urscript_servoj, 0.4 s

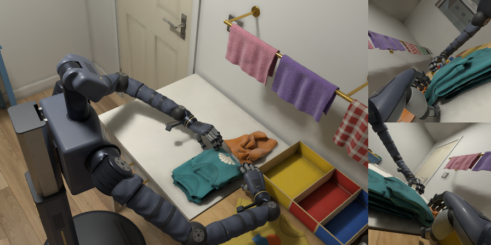R joints 45 49 -40 58 143 -77 -93, 588 -289 851, 18 68 -71, 18 68 71, 57, tips 15 11 124, 21 83 125, 4 83 125, -12 83 121, -28 85 109. L joints 65 28 -88 83 -7 17 73, 571 -90 841, 20 -69 -70, -19 67 -72, 57, tips 15 -11 124, 21 -83 125, 4 -83 125, -13 -83 122, -28 -86 109. Torso joints 598. Base. Camera -176 -990 2095, 40 60 -69, 86 -50 6
servoj([0.7887, 0.8588, -0.7044, 1.0102, 2.4976, -1.3470, -1.6188]) # right
rq_move(105) # right
set_thumb([0.015, 0.011, 0.124]) # right
set_index([0.021, 0.083, 0.125]) # right
set_middle([0.004, 0.083, 0.125]) # right
set_ring([-0.012, 0.083, 0.121]) # right
set_little([-0.028, 0.085, 0.109]) # right
servoj([1.1426, 0.4836, -1.5357, 1.4450, -0.1151, 0.2996, 1.2716]) # left
rq_move(104) # left
set_thumb([0.015, -0.011, 0.124]) # left
set_index([0.021, -0.083, 0.125]) # left
set_middle([0.004, -0.083, 0.125]) # left
set_ring([-0.013, -0.083, 0.122]) # left
set_little([-0.028, -0.086, 0.109]) # left
set_torso([0.598])
set_base([0.000, 0.000, 0.0000])

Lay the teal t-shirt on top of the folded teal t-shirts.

servoj([0.8080, 0.8244, -0.7120, 0.9564, 2.4895, -1.3888, -1.6378]) # right
rq_move(103) # right
servoj([1.1397, 0.4661, -1.5321, 1.4101, -0.1141, 0.3416, 1.2672]) # left
set_little([-0.028, -0.085, 0.109]) # left
